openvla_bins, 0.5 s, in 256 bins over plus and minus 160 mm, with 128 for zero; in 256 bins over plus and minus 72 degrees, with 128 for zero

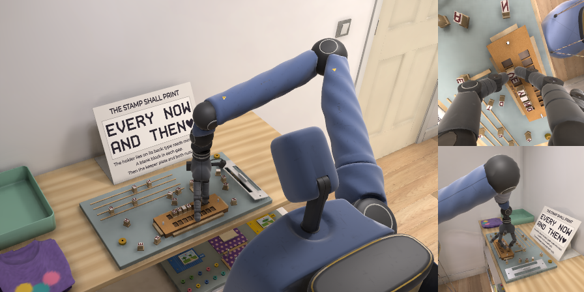R -67 179 1825, -4 81 58, 8 58 -81, 64, tips 0 -16 176, 15 16 178, -15 126 155. Base. Camera 1310, 6 -80 -60

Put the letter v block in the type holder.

128 131 131 129 128 128 83 128 128 128 128 128 128 128 128 128 128 128 128
